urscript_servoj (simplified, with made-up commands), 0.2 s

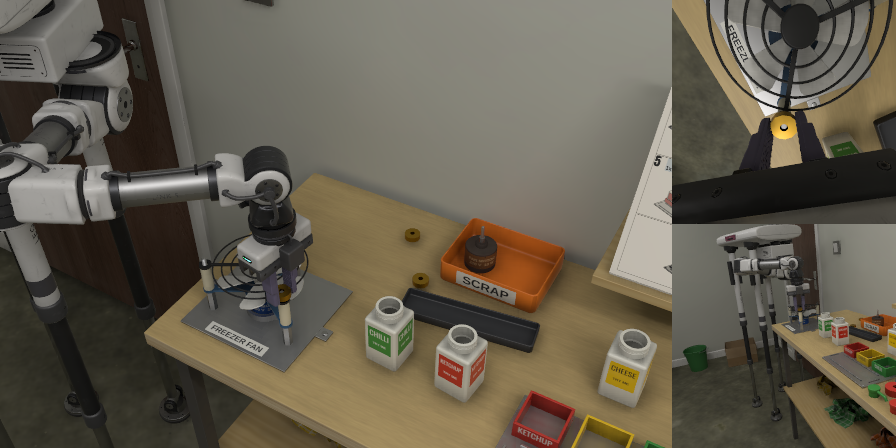R joints 91 102 -88 110 102 -88 51, 619 -273 124, 0 0 -100, 54 84 0, 27. Torso joints 648. Base. Camera 883 -1124 998, -15 75 -64, 99 16 -5
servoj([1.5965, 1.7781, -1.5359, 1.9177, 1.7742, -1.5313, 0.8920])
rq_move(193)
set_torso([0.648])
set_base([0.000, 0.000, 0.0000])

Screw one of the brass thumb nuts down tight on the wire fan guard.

servoj([1.5982, 1.8228, -1.5650, 1.9200, 1.8035, -1.4886, 1.4086])
rq_move(255)
set_torso([0.646])
set_base([0.000, 0.000, -0.0001])
